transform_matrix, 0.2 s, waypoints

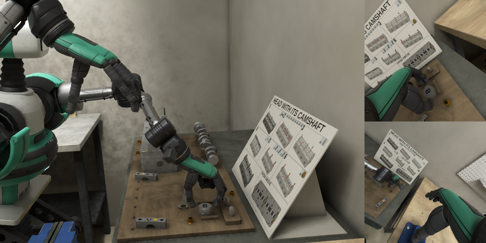R 351 -318 1214, 0 0 -100, 100 1 0, 96, tips 15 -12 123, 21 106 124, 4 106 125, -13 107 122, -28 104 102. L 554 -125 899, 0 0 -100, -100 -1 0, 46, tips 15 -16 124, 24 -77 125, 7 -78 125, -10 -40 66, -22 -39 60. Base. Camera 465 -941 1341, 5 97 -26, 100 -6 -5
right matrix: -0.009 1.000 0.005 0.351 1.000 0.009 -0.002 -0.318 -0.002 0.005 -1.000 1.214; gripper: 0.096; thumb: 0.015 -0.012 0.123; index: 0.021 0.106 0.124; middle: 0.004 0.106 0.125; ring: -0.013 0.107 0.122; little: -0.028 0.104 0.102
left matrix: 0.006 -1.000 0.000 0.554 -1.000 -0.006 0.001 -0.125 -0.001 0.000 -1.000 0.899; gripper: 0.046; thumb: 0.015 -0.016 0.124; index: 0.024 -0.077 0.125; middle: 0.007 -0.078 0.125; ring: -0.010 -0.040 0.066; little: -0.022 -0.039 0.060
base: 0.000 0.000 0.000

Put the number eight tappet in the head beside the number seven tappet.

right matrix: 0.000 1.000 -0.001 0.351 1.000 0.000 0.000 -0.317 0.000 -0.001 -1.000 1.214
left matrix: 0.016 -1.000 -0.002 0.554 -1.000 -0.016 0.000 -0.125 0.000 0.002 -1.000 0.888; gripper: 0.038; thumb: 0.015 -0.021 0.124; index: 0.023 -0.072 0.125; middle: 0.007 -0.073 0.125; little: -0.021 -0.039 0.060
